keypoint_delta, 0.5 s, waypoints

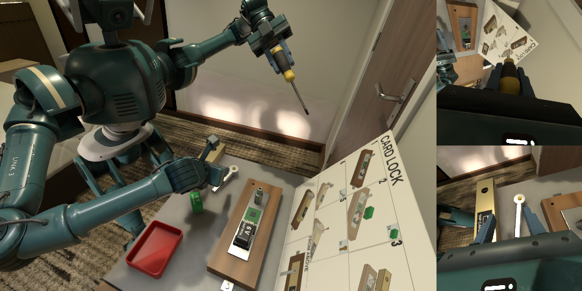R -2 438 480, 33 57 75, 91 1 -41, 56. L 177 172 597, 34 58 -73, 80 -59 -9, 29. Base. Camera 524, 1 59 80, 100 -1 0

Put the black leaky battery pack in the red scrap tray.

R565501328499497501500497501 L500500500477516503523483498 B500500500
